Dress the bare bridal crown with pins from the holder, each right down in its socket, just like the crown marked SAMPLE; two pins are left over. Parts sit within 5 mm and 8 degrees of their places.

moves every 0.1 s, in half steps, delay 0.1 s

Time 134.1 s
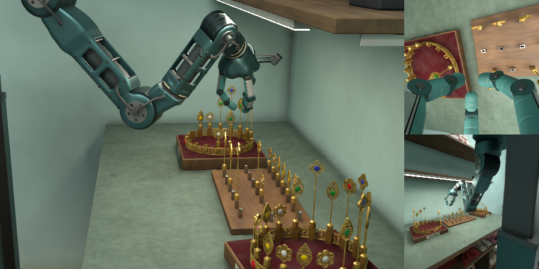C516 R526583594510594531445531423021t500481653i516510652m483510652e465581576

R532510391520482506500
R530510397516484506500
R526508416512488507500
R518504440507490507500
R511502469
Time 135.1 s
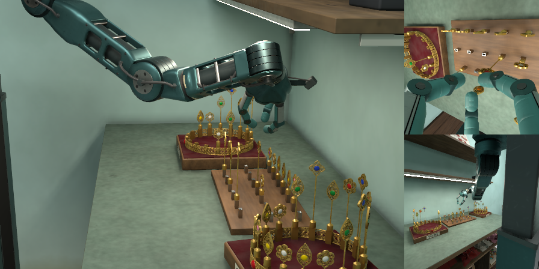C516 R535586563496586550456544421021t500481653i516510652m483510652e474559553

R501538504
R499546503498498501500
R498542501t500503500i498499500m502499500
R500538500t500506500i496498500m504498500
R500534500
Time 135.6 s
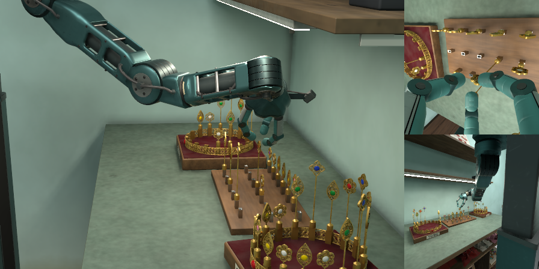C516 R535595563495587549457543421021t500482653i516509652m484509652e474561554

R500520500t500506500i496498500m504498500
Rt500506500i496498500m504497500
Rt500506500i496498500m504498500
Rt500506500i496498500m504497500
Rt500501499i496498500m500500499
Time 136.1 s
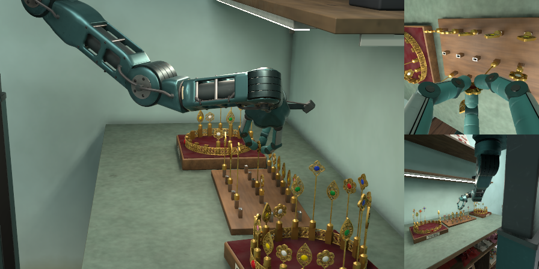C516 R535599563495587549457543421007t500491653i511506652m489506653e473562554

Rt500500499i496497500m500500499
Ri495497500
R500498500i497498499
R500484500t500506497i494496495m508496496
R499470503t500511494i488493491m514492492
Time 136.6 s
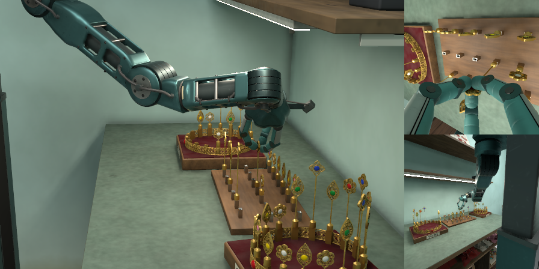C516 R535599563495587549457543421004t500491653i507504653m488507653e473562554

R499464510497504499500t500514493i485491489m518490490
R499464520496506501500
R499468539496508501500
R501470557496508501500
R502476573498510501500
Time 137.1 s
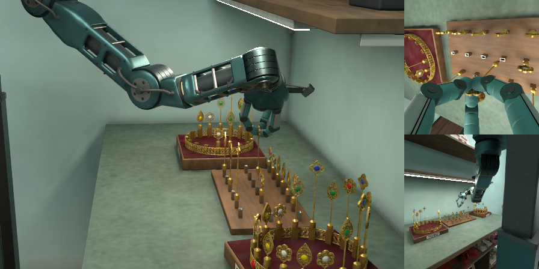C516 R535590568498588547454541421000t500493652i506504652m490506652e473565557

R504480586503512501500
R503484596504512499500
R505488602504512499500
R505490607504514499500
R506492608504514499500
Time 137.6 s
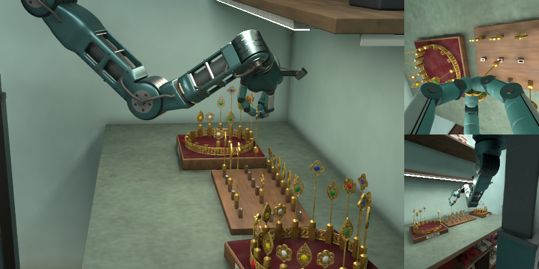C516 R536585591502588548446541427000t500493652i506504652m490506652e471574570

R507494610504512499500
R506496608506510501500
R507498603504510502500
R507500595501510502500
R506502587501508502500
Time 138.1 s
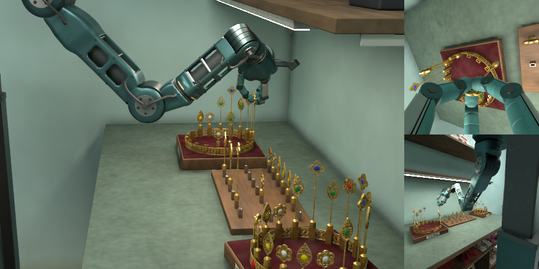C516 R538584620507586550437543435000t500493652i506504652m490506652e469579585

R504504576501506502500
R502508561499506503500
R502508547
R500504526500502500500
hold
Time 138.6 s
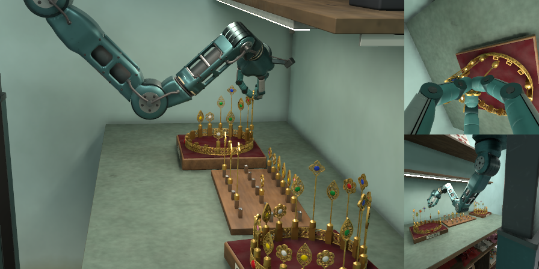C516 R539585640508587549433541438000t500493652i506504652m490506652e468580596

hold
hold
hold
hold
R501506502502502499500
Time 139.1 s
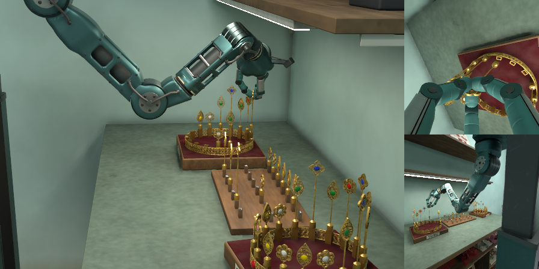C516 R539585640508587549433542439000t500493652i506504652m490506652e468580596

R502510503
R499510503501500497500
R498510501
R500512500
R502512499
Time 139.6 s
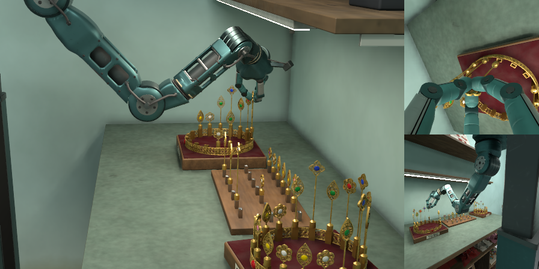C516 R539588641510586550433543439000t500493652i506504652m490506652e466581596

R500512500
R500512500
R500512500
R500510500
R500510500
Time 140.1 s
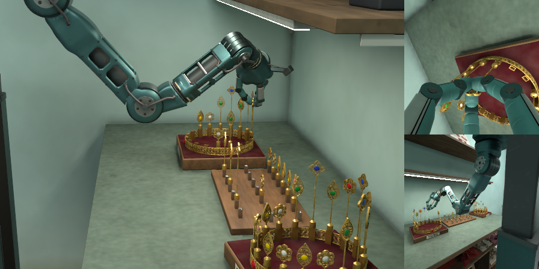C516 R539591641510586550433543439000t500493652i506504652m490506652e465582596

R500512500
R500510500
R500506500
hold
hold
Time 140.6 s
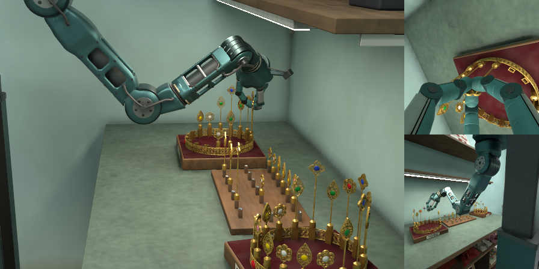C516 R539593641510586550433543440000t500493652i506504652m490506652e464583596

Rt500509495i489494493m511494493
Rt500503498i497498498m503498498
R500502500t500499500i501500500m499500500
Rt500499500i501501500
Rt500498500i502501500m499501500
Rt500498500i502501500m498501500
Rt500492500i505503500m495503500
Rt500490500i507504500m493504500
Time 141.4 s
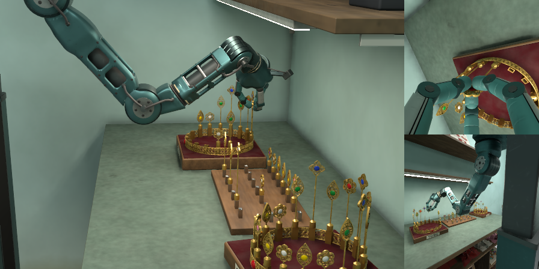C516 R539593641510586550433543439008t500489652i509505652m487508652e464583596

Rt500492500m495503500
Rm499501500
R500494500i502501501
R500478500
R500458500
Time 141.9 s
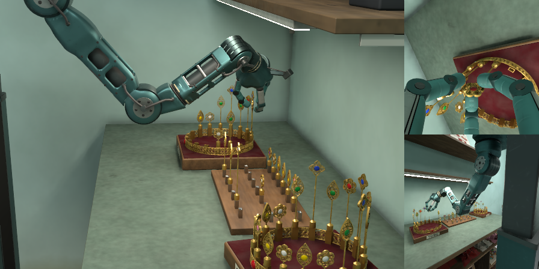C516 R539591641510586550433543439021t500481652i516509652m483510652e465583596

R501450497501500497500
R498452489501498494500
R496466469499496491500
R492484443495494492500
R491504417491492494500
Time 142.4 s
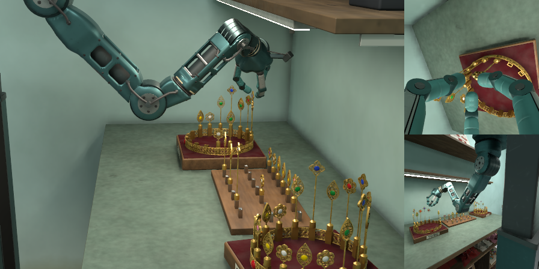C516 R538581634514586549437546437021t500481652i516509653m483510652e468581593

R493518402488492493500
R498528394485492495500
R502530394480490499500
R508532395477490501500
R513534399473488503500
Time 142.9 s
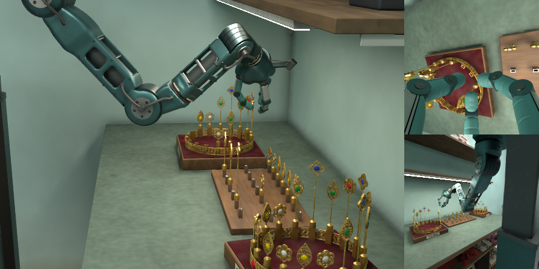C516 R538588606513592537444537426021t500481652i516509653m483510652e468580581

R518536400472488504500
R524534401473488506500
R529536402473488506500
R531536408473490506500
R530534418476490506500
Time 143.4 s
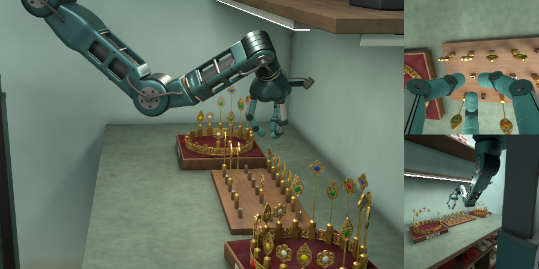C516 R544598581506599516451517414021t500481652i516509653m483510652e473572574

R531530430478490507500
R528524444482492505500
R521518460488496503500
R513508480493498500500
R504502495
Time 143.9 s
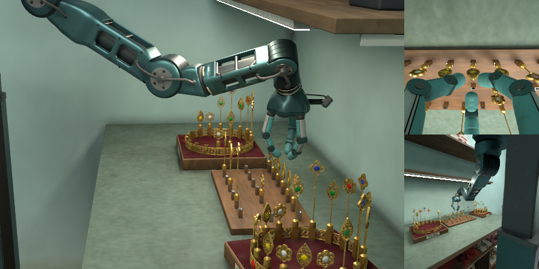C516 R550604565500600501457501410021t500481652i516509653m483510652e481560569

hold
R498500501
R498506501
R498526501501500502500
R498544501t500503500i497498500m503498500
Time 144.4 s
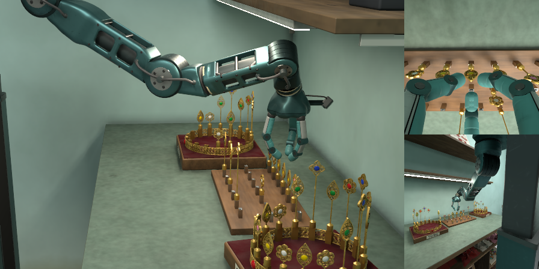C516 R550607565500600500457500410021t500481652i516509653m483510652e481560569

R499546503t500505500i495497500m504498500
R499536503m504498500
R498520501t500505500i495497500m504498500
Rt500505500i495497499m504498500
R500500500i495497500m504497500
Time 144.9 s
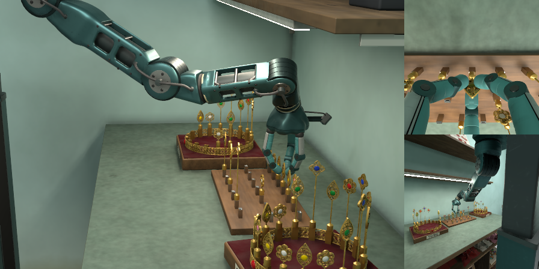C516 R550614565500600500457500410009t500487652i510506653m488507653e480562569

Rt500505500i495497500m505497500
Rt500505500i499500500m500500499
Rt500505500m500500499
Rt500503498i494497497m506496497
R500496500t500507495i488493493m513492493
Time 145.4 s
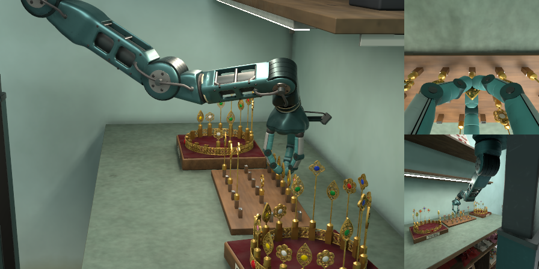C516 R550614565500600500457500410003t500493653i508505653m488507653e480562569

R500480500t500511493i482490489m519489490
R496462501t500512493i482490488m518489489
R483450506501502494500
R462448515502504489500
R440452525503504486500
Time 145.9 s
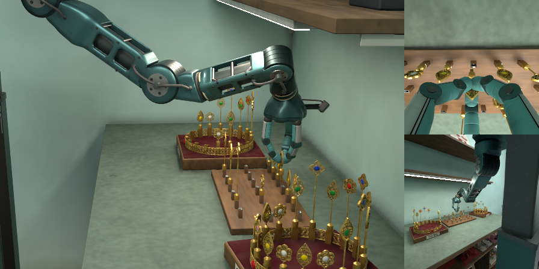C516 R547605567504600501456503410000t500493652i506503652m490505653e476567570

R423456531506504484500
R410466537508502483500
R402476540508500483500
R400488544508498483500
R402498547506496484500
